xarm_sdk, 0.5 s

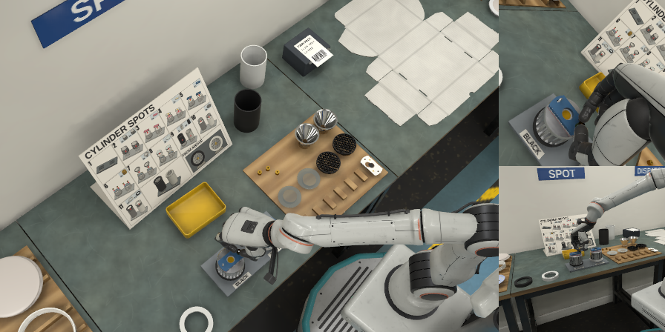R 500 296 88, 0 2 -100, 97 26 0, 0, tips 24 52 154, 26 80 156, 9 62 98, -14 59 86, -31 57 78. Base. Camera 214 678 1566, 26 -36 -89, -76 -65 4
arm.set_servo_cartesian([500.3, 296.5, 87.9, 179.8, -0.9, 104.8])
arm.set_gripper_position(0)
arm.move_thumb(24.1, 51.6, 153.9)
arm.move_index(25.8, 79.9, 156.5)
arm.move_middle(8.8, 61.7, 97.6)
arm.move_ring(-13.9, 58.6, 86.4)
arm.move_little(-30.9, 56.8, 78.1)
base.move(0.0, 0.0, 0.0)

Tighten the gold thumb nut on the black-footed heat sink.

arm.set_servo_cartesian([498.2, 296.4, 86.5, 180.1, -0.5, 65.9])
arm.set_gripper_position(2)
arm.move_thumb(25.6, 53.9, 153.6)
arm.move_index(26.8, 75.9, 154.5)
arm.move_middle(8.7, 62.0, 98.1)
arm.move_ring(-14.0, 58.7, 86.5)
arm.move_little(-30.4, 56.8, 78.1)
